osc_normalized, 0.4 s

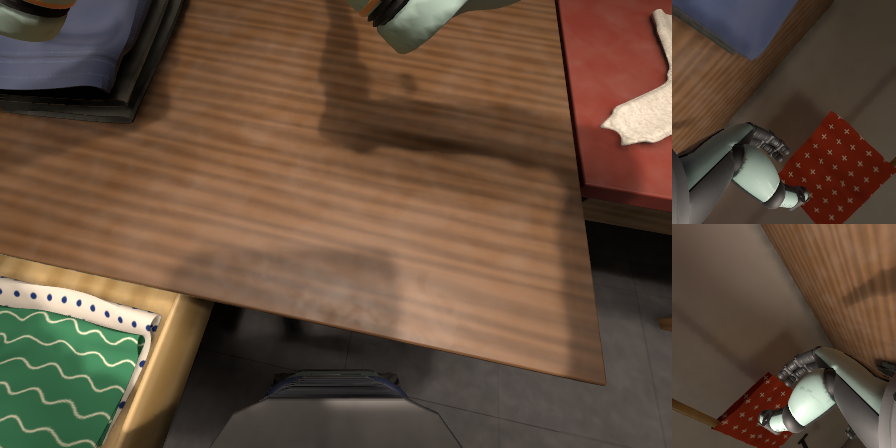R 709 -30 1029, 64 9 76, 75 12 -65, 44, tips 13 11 104, 18 68 105, 3 68 105. L 738 201 1018, 63 -12 77, -75 14 64, 45, tips 12 -11 104, 18 -68 105, 3 -68 105. Base. Head 0 39. Camera 322 0 1050, 38 0 -93, 0 -100 0

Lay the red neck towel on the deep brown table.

[0.001, 0.001, 0.000, 0.000, 0.000, 0.000, -0.10, 0.000, 0.000, 0.000, 0.000, 0.000, 0.000, 0.000, 0.000, 0.000, 0.001, 0.001, -0.001, 0.000, 0.000, 0.000, -0.12, 0.000, 0.000, 0.000, 0.000, 0.000, 0.000, 0.000, 0.000, 0.000, 0.289, -0.028, 0.040, 0.000, 0.000]
